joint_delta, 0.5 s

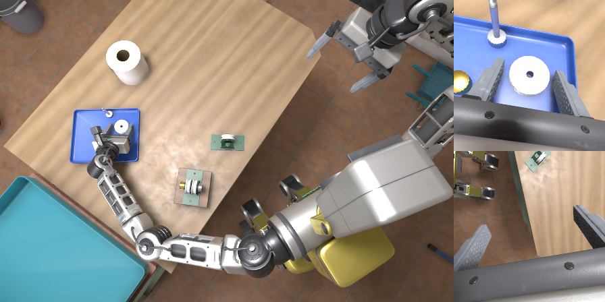R joints 160 30 -108 74 -28 106 -62, 321 -117 469, 10 29 -95, 88 41 22, 110. L joints 59 54 -53 55 -72 50 -52, 640 407 22, 67 -43 -61, -54 -84 0, 64. Torso joints 415. Base. Camera 189 229 1026, 17 -10 -98, -51 -86 0

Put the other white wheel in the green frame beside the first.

L502501500502499501503475 B500500500
